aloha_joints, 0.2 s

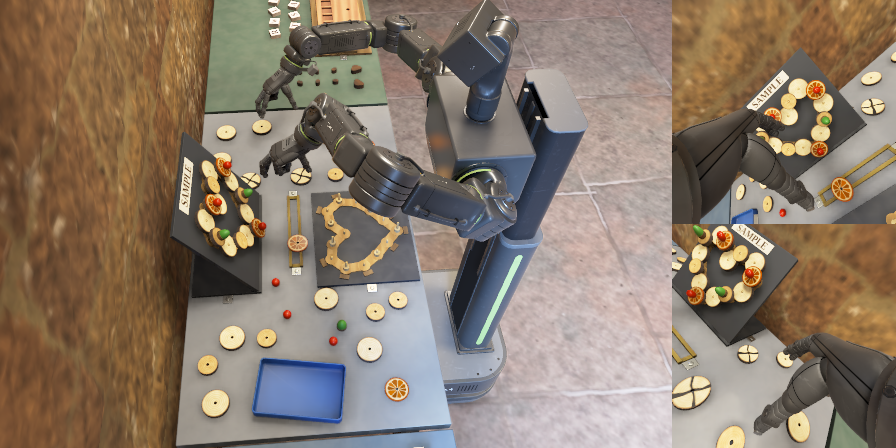R joints 27 74 -20 109 85 -61 11, 498 -332 169, -2 23 -97, 96 28 4, 81, tips 13 -11 103, 20 89 104, 5 90 105, -9 34 56, -18 32 50. L joints 132 18 -115 113 85 -67 95, 475 -1 281, 0 0 -100, -100 0 0, 81, tips 13 11 103, 20 -89 104, 5 -90 105, -9 -34 55, -18 -33 50. Torso joints 696. Base. Camera 435 893 1259, -5 -60 -80, -100 8 1
[2.307, 0.317, -2.001, 1.977, 1.488, -1.170, 1.659, 1.00, 0.013, 0.011, 0.103, 0.020, -0.089, 0.104, 0.005, -0.090, 0.105, -0.009, -0.034, 0.055, -0.018, -0.033, 0.050, 0.465, 1.289, -0.352, 1.904, 1.475, -1.056, 0.190, 1.00, 0.013, -0.011, 0.103, 0.020, 0.089, 0.104, 0.005, 0.090, 0.105, -0.009, 0.034, 0.056, -0.018, 0.032, 0.050, 0.696, 0.000, 0.000, 0.000]

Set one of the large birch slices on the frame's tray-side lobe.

[2.307, 0.317, -2.000, 1.977, 1.489, -1.170, 1.658, 1.00, 0.013, 0.010, 0.103, 0.020, -0.089, 0.104, 0.005, -0.090, 0.105, -0.009, -0.033, 0.056, -0.018, -0.033, 0.050, 0.703, 1.270, -0.640, 1.847, 1.446, -1.012, 0.153, 1.00, 0.013, -0.010, 0.103, 0.020, 0.089, 0.104, 0.005, 0.090, 0.105, -0.009, 0.034, 0.055, -0.018, 0.032, 0.050, 0.696, 0.000, 0.000, 0.000]
